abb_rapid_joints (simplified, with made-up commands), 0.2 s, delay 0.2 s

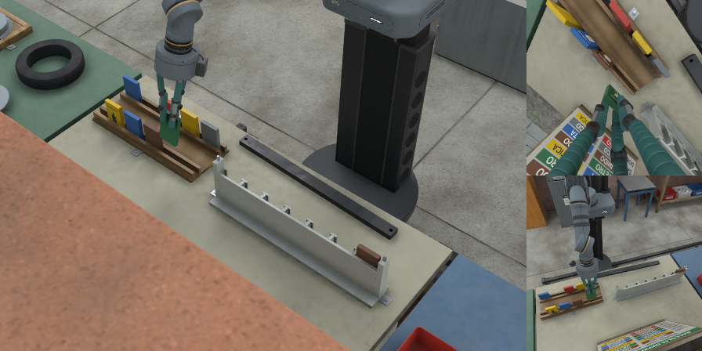R joints 23 -16 45 88 -12 39 -106, 690 -128 978, 23 -5 -97, -97 -1 -22, 19. Torso joints 843. Base. Camera 1604 968 2254, -52 -45 -73, -64 76 -2
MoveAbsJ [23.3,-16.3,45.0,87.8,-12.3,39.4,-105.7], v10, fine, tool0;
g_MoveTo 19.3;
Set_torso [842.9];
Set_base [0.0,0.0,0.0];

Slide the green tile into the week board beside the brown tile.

MoveAbsJ [19.6,-19.4,34.7,98.3,-12.7,31.3,-94.5], v300, fine, tool0;
g_MoveTo 13.4;
Set_base [0.0,0.2,0.0];
